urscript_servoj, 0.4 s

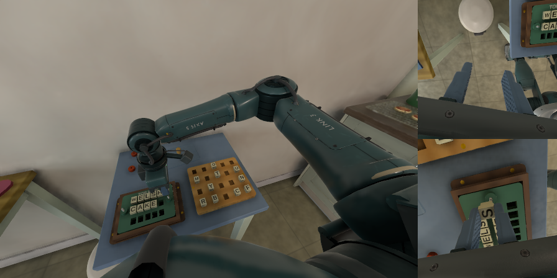R joints 94 8 -100 100 -87 80 0, 371 40 93, -1 -1 -100, -100 -1 1, 21. L joints 116 75 -87 118 -70 111 -152, 341 335 283, 0 1 -100, -32 -95 -1, 44. Torso joints 377. Base. Camera 110 -24 493, 72 -22 -65, -29 -96 0
servoj([1.6457, 0.1464, -1.7447, 1.7455, -1.5123, 1.4046, 0.0071]) # right
rq_move(207) # right
servoj([2.0272, 1.3121, -1.5191, 2.0623, -1.2256, 1.9446, -2.6525]) # left
rq_move(154) # left
set_torso([0.377])
set_base([0.000, 0.000, 0.0000])

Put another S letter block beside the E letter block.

servoj([1.5942, 0.0527, -1.7767, 1.6898, -1.5599, 1.3670, 0.0523]) # right
rq_move(220) # right
servoj([2.0269, 1.3138, -1.5189, 2.0629, -1.2253, 1.9441, -2.6532]) # left
set_base([0.000, 0.000, 0.0001])
